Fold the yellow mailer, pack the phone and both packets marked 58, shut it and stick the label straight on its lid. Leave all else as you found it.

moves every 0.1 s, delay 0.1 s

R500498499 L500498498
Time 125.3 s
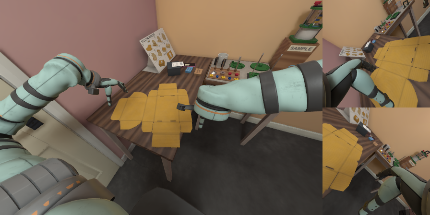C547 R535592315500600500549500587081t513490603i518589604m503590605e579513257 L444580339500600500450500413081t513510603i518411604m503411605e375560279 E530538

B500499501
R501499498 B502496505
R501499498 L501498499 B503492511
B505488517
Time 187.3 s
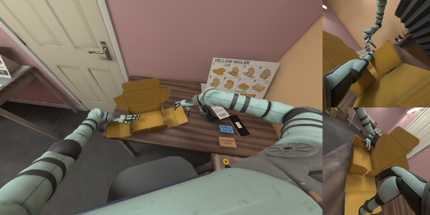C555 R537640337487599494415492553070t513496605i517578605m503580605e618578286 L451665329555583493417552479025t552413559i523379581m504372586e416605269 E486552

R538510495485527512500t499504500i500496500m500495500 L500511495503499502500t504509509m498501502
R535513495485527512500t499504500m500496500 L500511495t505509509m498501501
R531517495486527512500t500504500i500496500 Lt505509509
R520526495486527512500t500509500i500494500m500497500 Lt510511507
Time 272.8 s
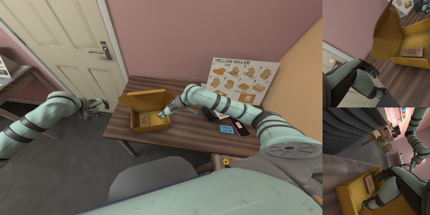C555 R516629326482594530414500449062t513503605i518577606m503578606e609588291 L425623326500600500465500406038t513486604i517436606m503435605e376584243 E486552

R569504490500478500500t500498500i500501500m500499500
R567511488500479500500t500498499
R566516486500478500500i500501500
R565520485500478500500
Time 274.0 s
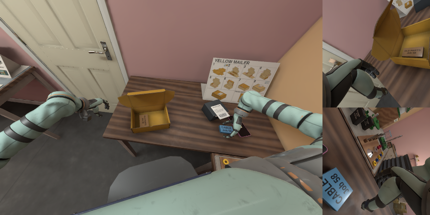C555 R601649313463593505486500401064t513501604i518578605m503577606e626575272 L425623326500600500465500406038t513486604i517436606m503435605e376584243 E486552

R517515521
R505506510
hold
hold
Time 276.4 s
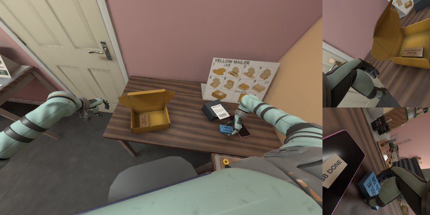C555 R607659319463593507483500402043t513511604i517566605m503566605e621583276 L425623326500600500465500406038t513486604i517436606m503435605e376584243 E486552

R473459487500515500500
R454473486500517501500
R444484494500518501500
R441489504499518501500
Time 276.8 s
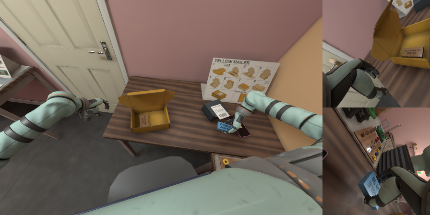C555 R590647316467593517459502409043t513511604i517566605m503566605e627573269 L425623327500600500465500406038t513486604i517436606m503435605e376584244 E486552

R440492510499517501500
R440492511500517501500
R440492511501517502500
R440492510501518502500
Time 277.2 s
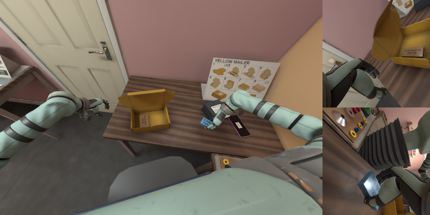C555 R564644321472593524437501422043t513511604i517566605m503566605e624579272 L425623326500600500465500406038t513486604i517436606m503435605e376584243 E486552

R440492510500518501500
R440491511500517501500
R440491511500517501500
R440492512500518501500
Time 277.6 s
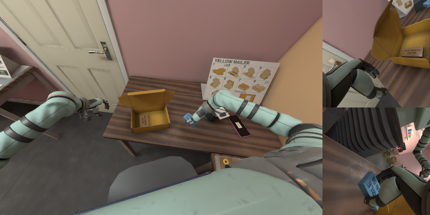C555 R539642327479593530419501441043t513511604i517566605m503566605e617587280 L425623326500600500465500406038t513486604i517436606m503435605e376584243 E486552

R440492512501518501500
R439492511501517501500
R439492510501517501500
R440495511501517501500e454526521
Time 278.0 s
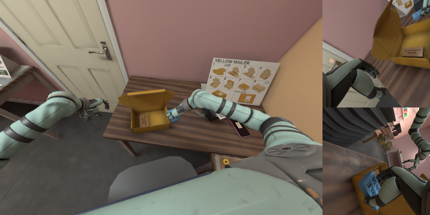C555 R513639332487593535407501464043t513511604i517566605m503566605e602596291 L426623326500600500465500406038t513486604i517436606m503435605e376584243 E486552

R446508510500517501500e451531511
R454524508500517501500e454532500
R472538504501512500500
R489545501501505500500t499512498
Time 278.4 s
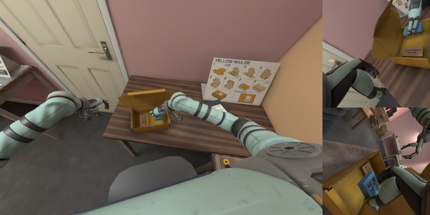C555 R495649336495593537401501486043t513511604i517566605m503566605e585608292 L426623326500600500465500406038t513486604i517436606m503435605e377584243 E486552

R498539499
R501527498
R501514499
hold
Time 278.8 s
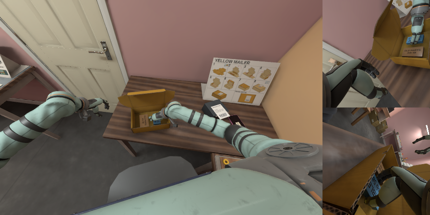C555 R494662336495593538401501487043t512511604i517566605m503566605e581612289 L426623326500600500465500406038t513486604i517436606m503435605e376584243 E486552

R500499499
hold
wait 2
R501498499
R502498499
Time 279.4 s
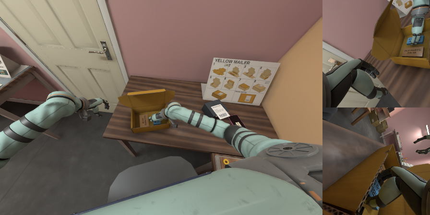C555 R494662336495593538401501487043t512511604i517566605m503566605e581612289 L426623326500600500465500406038t513486604i517436606m503435605e376584243 E486552

hold
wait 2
Rt500506500i500497500m500497500
Rt500499500i500499500m500499500
R500498499i500501500m500501500
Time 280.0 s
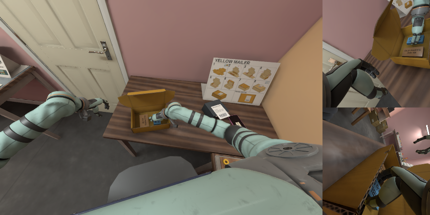C555 R494662336495593538401501487044t512510604i517567605m503567606e582612289 L426623326500600500465500406038t513486604i517436606m503435605e377584243 E486552

Rt500499500i500502500m500502500
Ri500501500m500501500
Ri500501500m500501500
Rt500498500i500503500m500503500
hold
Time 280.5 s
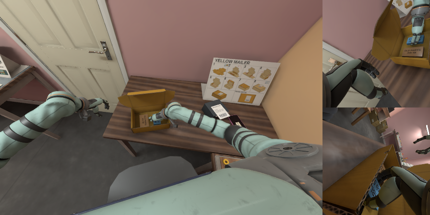C555 R494662336495593538401501487048t512508604i517568605m503568606e582612289 L426623326500600500465500406038t513486604i517436606m503435605e377584243 E486552

hold
hold
Rt500497500i500503500m500504500
hold
hold
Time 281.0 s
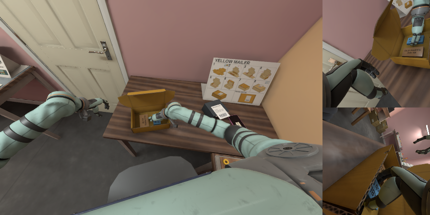C555 R494662336495593538401501487056t512505604i517573605m503573606e582612289 L426623326500600500465500406038t513486604i517436606m503435605e377584243 E486552

hold
R501486497t500498500i500502500m501502500
R502464494
R502450491e510490507
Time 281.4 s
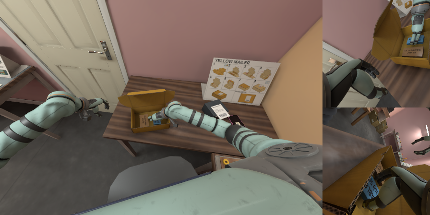C555 R495655335495592538401501487059t512503604i517575605m504575606e584610290 L426623326500600500465500406038t513486604i517436606m503435605e377584243 E486552

R502446490
R517455493499500500500t501495500i500505500m500505500
R543474495497500500500t501490500i500511500m500510500
R562488497496499499500t501488499i500512499m500513500
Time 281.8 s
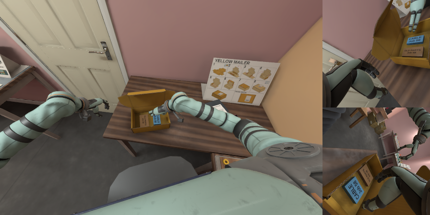C555 R504637332496593536401500487069t513499605i517580606m504580606e594603292 L426623326500600500465500406038t513486604i517436606m503435605e377584243 E486552

R569492497495499499500t500491499i500508499e553468480
R570492497494499499500t500495499i500504499e549466476
R568492497494499499500
R568492498495499499500
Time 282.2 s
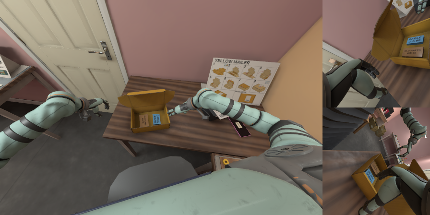C555 R532634331496596529401500485081t513490603i518588605m504589606e615588281 L425623326500600500465500406038t513486604i517436606m503435605e376584243 E486552

R568492498495499499500
R568492498495499499500e525464473
R568491498495500499500e519468475
R568492497495500499500
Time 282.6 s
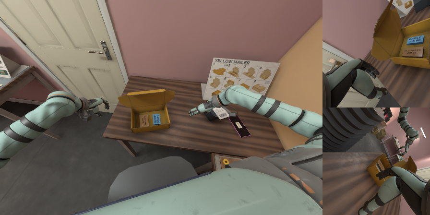C555 R562631330496597522401500484081t513489603i518588604m504590606e628572269 L425623326500600500465500406038t513486604i517436606m503435605e376584243 E486552

R569493498495499498500
R568497498495499498500
R567503498495499499500
R567510497495499499500
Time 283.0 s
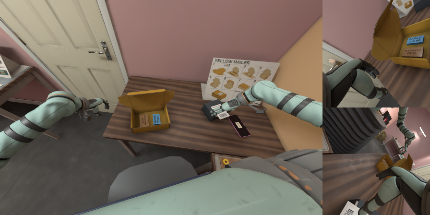C555 R591631329497599515402499482081t513489603i518588604m504590606e631564263 L425623326500600500465500406038t513486604i517436606m503435605e376584243 E486552

R566517497495499498500
R563524497495499498500
R561529498495499498500
R553536497
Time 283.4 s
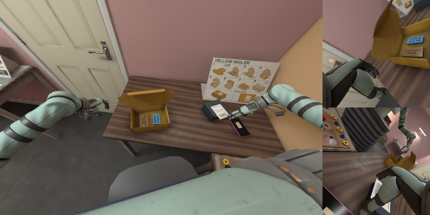C555 R619641328497600507402499480081t513489603i518588604m504590606e628572267 L425623326500600500465500406038t513486604i517436606m503435605e376584244 E486552

R540542497499500498500
R525535497
R510516498
hold
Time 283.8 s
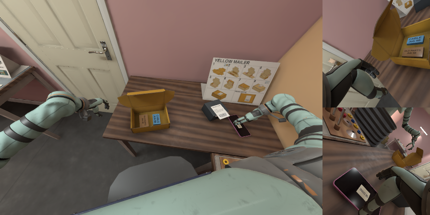C555 R631655327498600506402499480081t513489603i518588604m504590606e621582274 L425623326500600500465500406038t513486604i517436606m503435605e376584243 E486552

hold
hold
hold
hold
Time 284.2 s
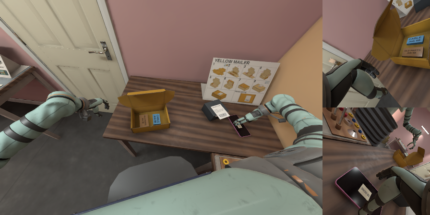C555 R631655327499600506402500480081t513489603i518588604m504590606e622582275 L425623326500600500465500406038t513486604i517436606m503435605e376584243 E486552

R499499499
hold
hold
hold
R499510499499500500500
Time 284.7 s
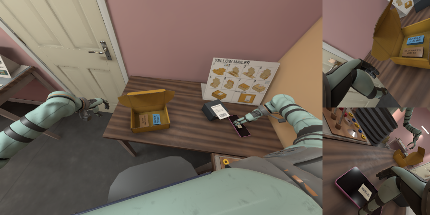C555 R631655327499600506402500480081t513489603i518588604m504590606e622582274 L425623326500600500465500406038t513486604i517436606m503435605e376584243 E486552

R499521500t500503501i500497501m500497500
R499519501499501500500t500508501i500491501m500492500
R499512500t500511501i500488501m500488500
R499505499t500512501i500490500m500489500
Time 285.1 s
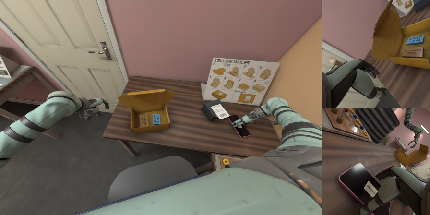C555 R631663327498600504402499481073t513496605i517580606m504583606e616588281 L425623326500600500465500406038t513486604i517436606m503435605e376584243 E486552

Rt500507501i500499500m500489500
Rt500504501m499500500
Rt500511502i500495501m500499500
Rt500518502i500490501m500497500
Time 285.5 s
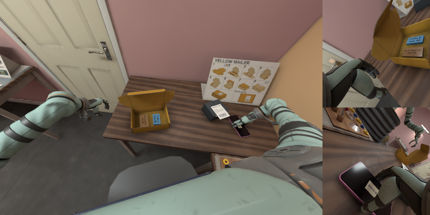C555 R631664328499600504402500481070t513497605i518580606m503580606e616588281 L425623326500600500465500406038t513486604i517436606m503435605e376584243 E486552

Rt500519501i500488501m500494500
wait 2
R499472502
R496447505
R485443510
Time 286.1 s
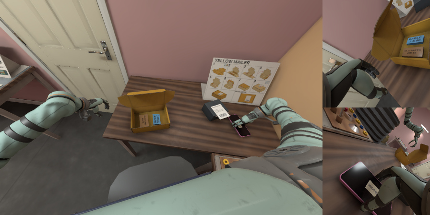C555 R630656328499600504402500481069t513498605i518580606m503580606e622582275 L425623326500600500465500406038t513486604i517436606m503435605e376584243 E486552

R472451516
R455467514
R442483507
R437492502
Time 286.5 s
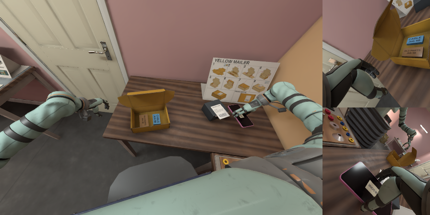C555 R616640334500600504402501481069t513498605i518580606m503580606e626574272 L425623326500600500465500406038t513486604i517436606m503435605e376584243 E486552

R436495500
R436496499
R436497499501503501500
R435497499501514501500
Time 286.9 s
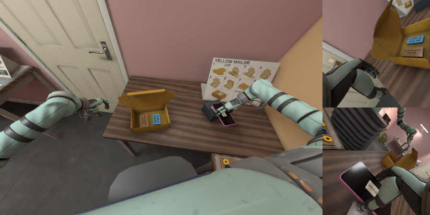C555 R589638335500600504402501482069t513498605i518580606m503580606e625577272 L425623326500600500465500406038t513486604i517436606m503435605e376584243 E486552

R435497500500524501500
R435497499500528501500
R435497499501529501500e491514508
R435496499501530501500e486521512
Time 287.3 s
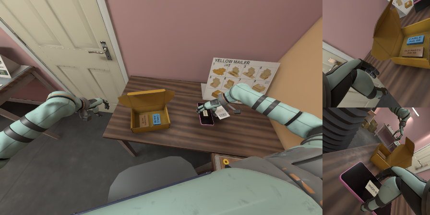C555 R561639335502600504401502517069t513498605i518580606m503580606e623581274 L425623326500600500465500406038t513486604i517436606m503435605e376584243 E486552

R435496499501529502500e478530516
R434496500501529502500e467540518
R434496500501530501500e455547519
R434495500501530501500e443548519
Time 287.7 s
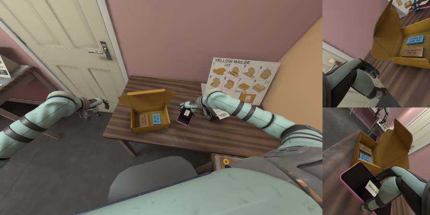C555 R533638335504600503418501557069t513498605i518580606m503580606e609597281 L425623326500600500465500406038t513486604i517436606m503435605e376584243 E486552

R435495500501529501500e433546518
R435496501501529501500
R435497500501530500500t502517501i499488501m501494500
R437502500501530500500
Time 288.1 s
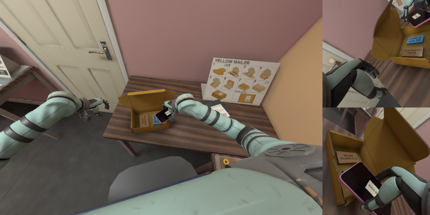C555 R506638336504600501451501587069t513498605i518580606m503580606e577614287 L426623326500600500465500406038t513486604i517436606m503435605e376584243 E486552

R441511499501528500500e424513499
R459528498501519500500e454503500
R478542498501509501500e483500500
R493539499501503501500
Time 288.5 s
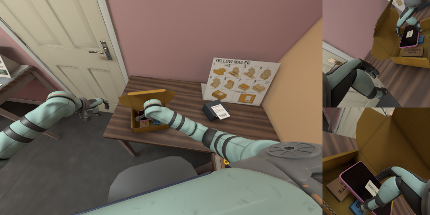C555 R485648336505600500483501599069t514498605i517580606m504580606e557618287 L426623326500600500465500406038t513486604i517436606m503435605e377584243 E486552

R500527499t499517501
R501513499
R500503499
hold
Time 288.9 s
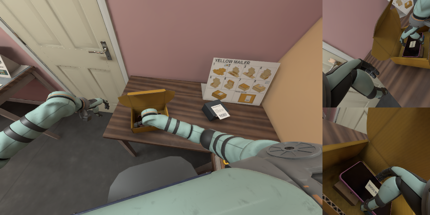C555 R483658336504600500485500599069t513498605i517579606m504580606e556618287 L426623326500600500465500406038t513486604i517436606m503435605e376584243 E486552

hold
hold
hold
R502498499
R502498499
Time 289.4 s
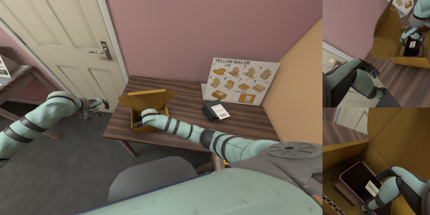C555 R483658336504600500485500599069t513498605i517579606m504580606e556618287 L426623326500600500465500406038t513486604i517436606m503435605e377584243 E486552

hold
hold
Rt500508501i500494501m500497500 L501501500498514502500
Rt501500500i500499500m500499500 L502504501496528504500
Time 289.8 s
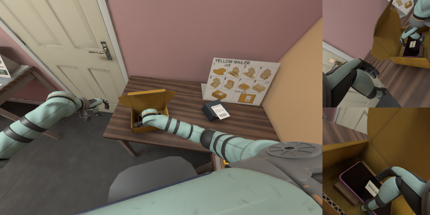C555 R484658336504600500485500599070t513498605i517580606m504580606e556618287 L426624326499600499457499410038t513486604i517436606m503435605e377583244 E486552

Rt500499500i500501500m500501500 L502505502495532504500
L502505503495532504500
Ri500501500m500502500 L502505502495532504500
R502495499m500501500 L502504502497532504500e512503521
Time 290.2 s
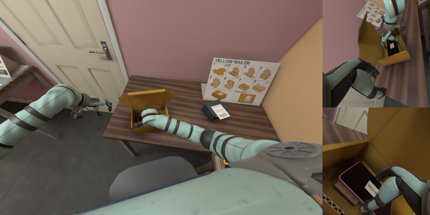C555 R484658336504600500485500599073t513496605i518581606m504581606e556618286 L426627327491599494420489441038t513486604i517436606m503435605e379581252 E486552

R502479499t500495499i500505500m500506500 L503499507505533501500
R501463499t500494499i500506499m500507500e495498502 L503494511513534496500
R500455499t500494499i500506499m500507500e495493509 L502491513517535494500
R504456498500497500500t500505500i500497500m500497499e501491513 L502492514518535494500
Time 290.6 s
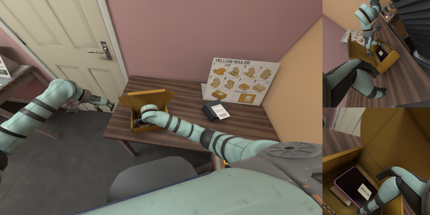C555 R484645336504600500485500599081t513491604i518587605m504588606e555617288 L426626333496599513401498487038t513486604i517436606m503435605e384584257 E486552

R521470490499483500500t500512501i500490501m500490500e532492512 L502493514518535494500
R540485483498467500500t500514501i500487501m500489500 L503492515518534494500
R554490493497459499500t499512500i500489500m499488500 L505491516518534494500
R561488509496456499500t499511500i500490500m499488500 L506492515518533494500
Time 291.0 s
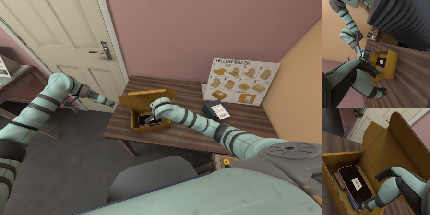C555 R499636332505600500446502584060t513504605i518575606m504577606e579610293 L428623340520591536408504540038t513486604i517436606m503435605e391586265 E486552

R561486519496455500500t500510500i500491500m500488500 L511495514514526496500
R560485523497455500500t500505500i500497500m500495500 L516496512509517498500
R559484525497459500500t500504500i500496500m500495500e540457501 L511497507505508499500
R555483524499464501500i500498499m500499499e524470500 L503498501
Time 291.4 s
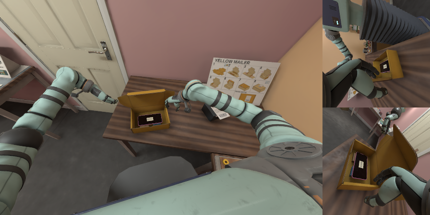C555 R524630341506600499406506533043t513512605i518568606m503567606e604589294 L433621345535584541423501564038t513486604i517436606m503435605e397585272 E486552

R535486520506465505500t500507499i500494499m500497499e509487500
R514489516513465508500t500500499i500499500m500499500e497502501 L499499498500500500500
R504492513516465509500t501505499i500496500m500497500
R503493513516465509500t500498500i500501500m500500501
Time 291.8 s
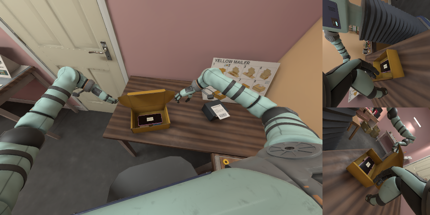C555 R533626349493599515402496480036t513516604i518564605m503565605e606588295 L433621346535584541424500565038t513486604i517436606m503435605e397585273 E486552

R503493514516465509500
R503493514517466509500m500501500
R502494513517466509500
R500494513516467508500
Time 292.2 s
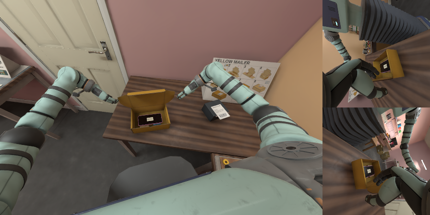C555 R534623356467590528427494432038t513515604i518564605m503565605e600589299 L433621346535584541424500564038t513486604i517436606m503435605e397585273 E486552

R492493513512475506500
R485494512507486503500
R489496507504494501500
R496497501
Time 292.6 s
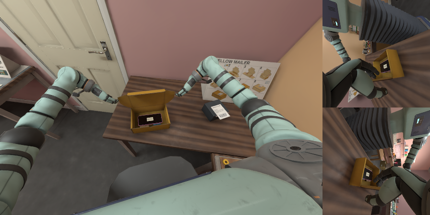C555 R529621361454584528447499415038t513515604i518565605m503565605e592588305 L433621345535584541424500564038t513486604i517436606m503435605e398585272 E486552

hold
hold
hold
hold
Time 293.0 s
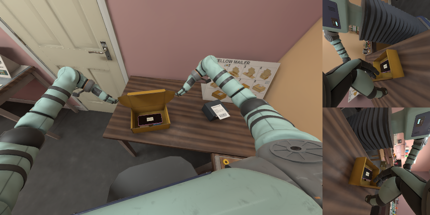C555 R529621361454584529447500415038t513515604i518565605m503565605e592588305 L433621346535584541424500564038t513486604i517436606m503435605e397585273 E486552

R499499499
hold
L500498498
hold
